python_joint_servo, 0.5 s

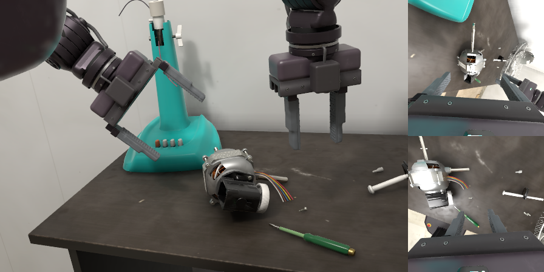R joints 92 16 -121 64 -63 14 112, 584 -134 874, 0 0 -100, 49 -87 0, 50. L joints 73 41 -100 76 -32 24 154, 584 83 886, 15 -71 -69, 35 -61 71, 110. Torso joints 777. Camera -6 -212 1127, 86 36 -37, 34 -93 -11
right.servo_j([1.605, 0.275, -2.107, 1.118, -1.095, 0.248, 1.953])
right.gripper.move(0.050)
left.servo_j([1.280, 0.715, -1.737, 1.329, -0.552, 0.420, 2.692])
left.gripper.move(0.110)
torso.move(0.777)

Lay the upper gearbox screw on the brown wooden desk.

right.servo_j([1.610, 0.275, -2.104, 1.121, -1.102, 0.249, 1.953])
left.servo_j([1.283, 0.720, -1.735, 1.333, -0.557, 0.422, 2.691])
